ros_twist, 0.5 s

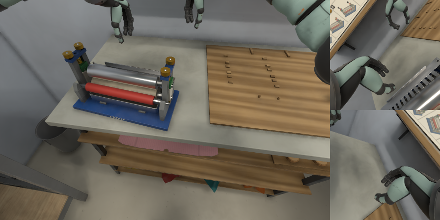R 742 -87 204, 0 0 -100, 92 39 0, 31, tips 13 18 104, 18 61 105, 4 61 105. L 655 111 204, 0 -1 -100, -96 28 0, 31, tips 12 -17 104, 18 -61 105, 3 -60 105. Base. Head 0 34. Camera 234 0 402, 62 0 -78, 0 -100 0

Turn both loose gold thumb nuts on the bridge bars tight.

right_twist: {linear: {x: 0.000, y: 0.001, z: 0.000}, angular: {x: 0.00, y: 0.00, z: 0.00}}
right_gripper: {position: 0.031}
right_thumb: {thumb_x: 0.000, thumb_y: 0.000, thumb_z: 0.000}
right_index: {index_x: 0.000, index_y: 0.000, index_z: 0.000}
right_middle: {middle_x: 0.000, middle_y: 0.000, middle_z: 0.000}
left_twist: {linear: {x: 0.011, y: 0.244, z: 0.000}, angular: {x: 0.01, y: -0.01, z: 0.02}}
left_gripper: {position: 0.031}
left_thumb: {thumb_x: 0.000, thumb_y: 0.000, thumb_z: 0.000}
left_index: {index_x: 0.000, index_y: 0.000, index_z: 0.000}
left_middle: {middle_x: 0.000, middle_y: 0.000, middle_z: 0.000}
cmd_vel: {linear: {x: 0.000, y: 0.000}, angular: {z: 0.000}}
head: {pan: 0.00, tilt: 0.00}
